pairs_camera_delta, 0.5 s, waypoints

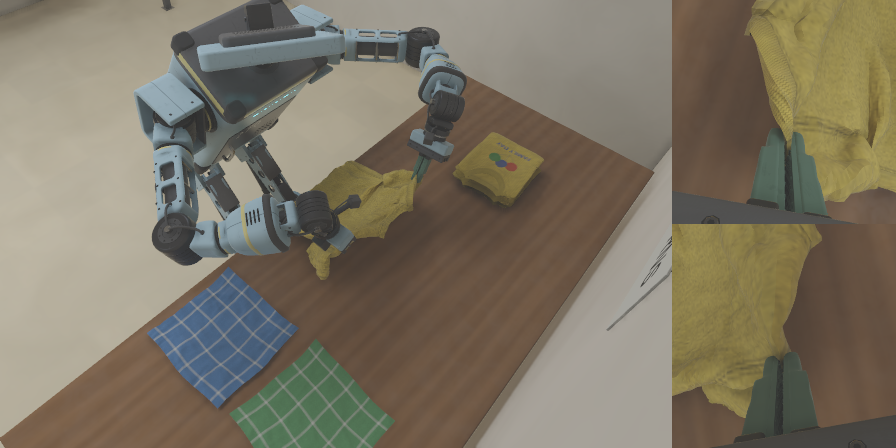R 16 50 1211, 30 36 88, 72 52 -46, 2. L 226 -130 1364, -30 84 45, -76 -49 42, 2. Base. Camera 1903, 4 -61 -79

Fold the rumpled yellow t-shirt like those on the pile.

R: position x=-1 y=-2 z=+0 rotation rx=-0.1 ry=+0.1 rz=-0.1 grip=-1 | L: position x=-1 y=-2 z=+0 rotation rx=-0.1 ry=+0.1 rz=+0.0 grip=-2 | base forward=+46 left=+0 turn_left=+0.0
